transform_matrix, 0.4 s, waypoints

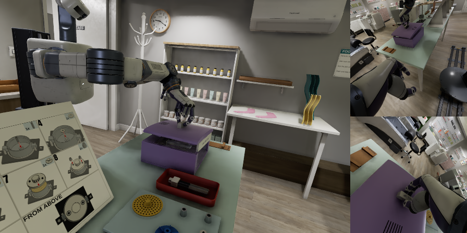R 603 -203 954, -6 -13 -99, 89 -45 1, 12, tips 16 31 124, 24 57 125, 7 58 124, -10 43 56, -22 42 51. L 508 299 959, -38 -18 -91, -43 90 0, 23, tips 15 -20 124, 15 -73 125, 7 -43 74, -10 -40 66, -21 -39 60. Base. Camera 525 -988 1199, 5 96 -27, 100 -3 9
right matrix: 0.451 0.891 -0.057 0.603 0.881 -0.455 -0.130 -0.203 -0.142 0.008 -0.990 0.954; gripper: 0.012; thumb: 0.016 0.031 0.124; index: 0.024 0.057 0.125; middle: 0.007 0.058 0.124; ring: -0.010 0.043 0.056; little: -0.022 0.042 0.051
left matrix: -0.820 -0.429 -0.378 0.508 -0.389 0.903 -0.182 0.299 0.420 -0.002 -0.908 0.959; gripper: 0.023; thumb: 0.015 -0.020 0.124; index: 0.015 -0.073 0.125; middle: 0.007 -0.043 0.074; ring: -0.010 -0.040 0.066; little: -0.021 -0.039 0.060
base: 0.000 0.000 0.000

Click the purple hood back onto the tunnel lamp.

right matrix: 0.453 0.891 0.025 0.597 0.889 -0.449 -0.086 -0.210 -0.065 0.061 -0.996 0.942; gripper: 0.000; thumb: 0.019 0.060 0.112; index: 0.021 0.041 0.118; middle: 0.006 0.046 0.117; ring: -0.011 0.043 0.056
left matrix: -0.820 -0.429 -0.378 0.508 -0.389 0.903 -0.182 0.299 0.419 -0.002 -0.908 0.959; thumb: 0.016 -0.020 0.124; little: -0.022 -0.039 0.059
